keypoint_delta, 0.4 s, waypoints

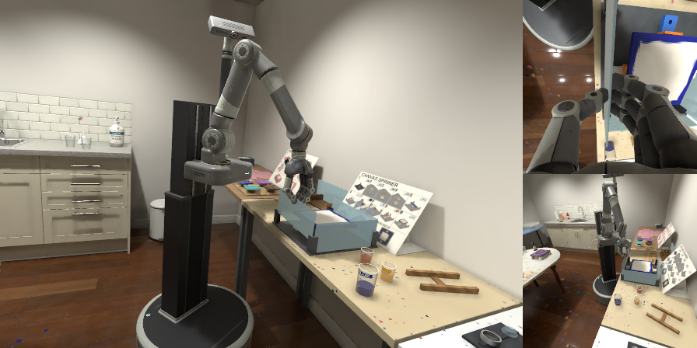R 184 335 1187, 9 99 6, 92 -11 38, 0, tips 0 -12 176, 30 9 178, 0 9 178, -30 9 178. Base. Camera 516, 2 20 98, 99 -10 0

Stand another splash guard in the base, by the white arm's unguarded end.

R496529505505501495505500495t500521489i500489495m500489496r500489495 B500500500
